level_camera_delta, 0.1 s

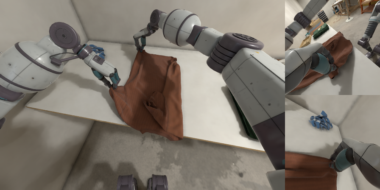R -21 435 751, -4 100 3, -86 -5 51, 0, tips 21 47 153, 29 64 155, 4 58 154. L -165 392 337, 3 100 0, -98 3 22, 0, tips 26 -56 152, 30 -75 152, 8 -64 156. Base. Head 0 55. Camera 493, 0 82 57, 100 0 0

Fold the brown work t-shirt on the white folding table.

R503498499501499502501t505536484i499474488m503490494 L506495497500499502501t500471485i499514495m499515492 B500500500
